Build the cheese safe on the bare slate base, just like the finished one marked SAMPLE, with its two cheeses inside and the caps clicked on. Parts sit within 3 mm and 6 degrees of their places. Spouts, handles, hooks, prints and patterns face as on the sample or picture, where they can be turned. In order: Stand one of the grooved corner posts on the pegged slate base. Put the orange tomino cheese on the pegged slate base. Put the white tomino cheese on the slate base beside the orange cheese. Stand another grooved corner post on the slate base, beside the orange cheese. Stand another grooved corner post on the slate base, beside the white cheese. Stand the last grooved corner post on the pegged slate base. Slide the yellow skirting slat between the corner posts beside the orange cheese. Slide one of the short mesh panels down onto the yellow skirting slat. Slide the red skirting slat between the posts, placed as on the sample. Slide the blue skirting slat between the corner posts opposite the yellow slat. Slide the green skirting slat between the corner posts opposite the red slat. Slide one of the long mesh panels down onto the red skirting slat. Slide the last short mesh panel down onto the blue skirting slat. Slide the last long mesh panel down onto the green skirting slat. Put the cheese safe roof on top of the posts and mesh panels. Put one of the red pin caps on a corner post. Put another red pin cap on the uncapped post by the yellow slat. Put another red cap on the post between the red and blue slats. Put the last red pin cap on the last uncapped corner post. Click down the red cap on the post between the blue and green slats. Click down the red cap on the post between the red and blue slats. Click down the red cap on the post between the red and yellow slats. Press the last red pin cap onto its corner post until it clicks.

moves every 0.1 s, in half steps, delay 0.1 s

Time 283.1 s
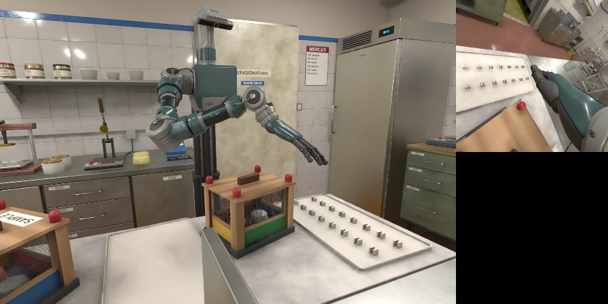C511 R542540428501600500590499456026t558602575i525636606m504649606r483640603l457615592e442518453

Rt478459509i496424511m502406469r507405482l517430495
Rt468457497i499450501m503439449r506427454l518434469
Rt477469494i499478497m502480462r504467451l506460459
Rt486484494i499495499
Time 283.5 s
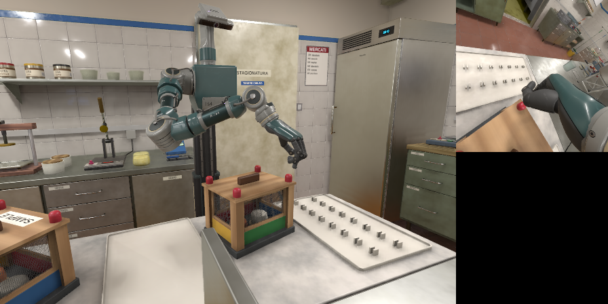C511 R542540428501600500590499456000t537563587i517557627m505547589r489546592l472549590e442518453

Rt494496496i500497499m500499496r500499491l504499492
Rt497498498i500498500l502500495
R501510503t498497499i501496499
R499520502t499497500
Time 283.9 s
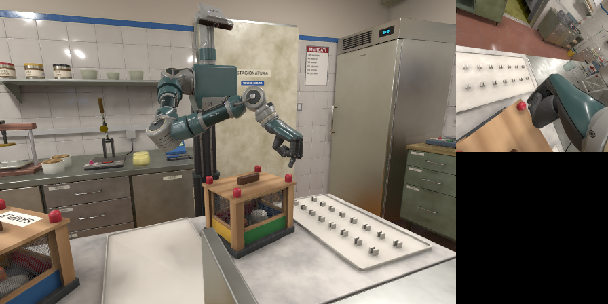C511 R542540428501600500590499456000t522547580i517552626m506544574r490540566l478538563e442518453

R499522502l500500499
R499516502
R499514502i500499500
R499516502
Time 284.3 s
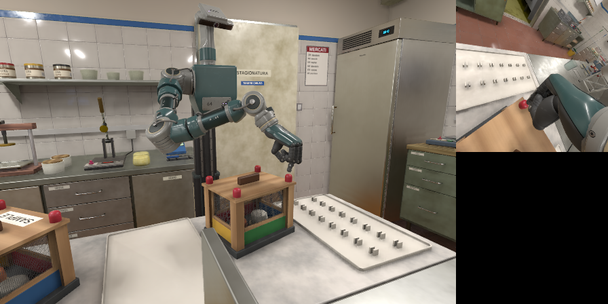C511 R541544428501600500590499456000t521544580i517549625m506543574r490540566l478539560e441520454

R499518502
R495522501501500503500
R491530499
R489538498
